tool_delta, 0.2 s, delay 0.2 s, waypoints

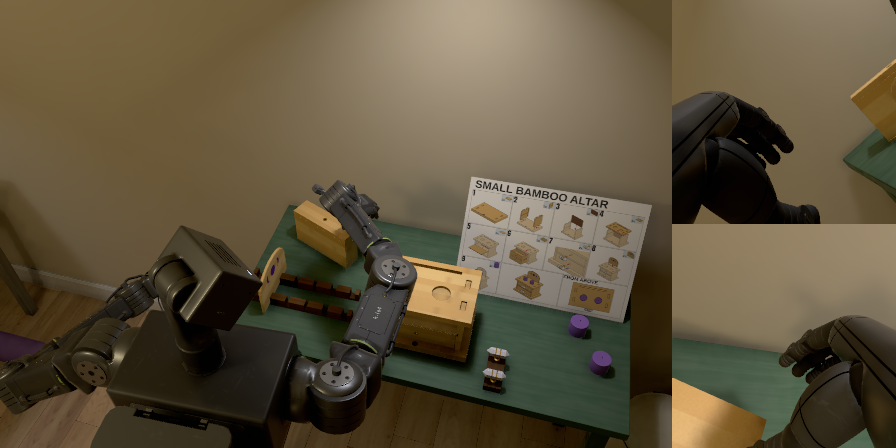R -18 1191 1215, -15 97 17, 74 0 67, 66, tips 12 0 105, 18 79 106, 3 79 105, -10 79 102, -23 80 90. L -418 1209 1093, 39 71 59, -39 70 -59, 43, tips 12 -11 104, 18 -67 105, 3 -67 105, -10 -67 102, -24 -69 92. Base. Camera 1342, -4 70 71, 100 6 0

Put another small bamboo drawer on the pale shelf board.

R500500500500500500499t500500500i500500500r500500500l500500500 L500500500500500500501t500500500m499500500r500500500l500500500 B508494548
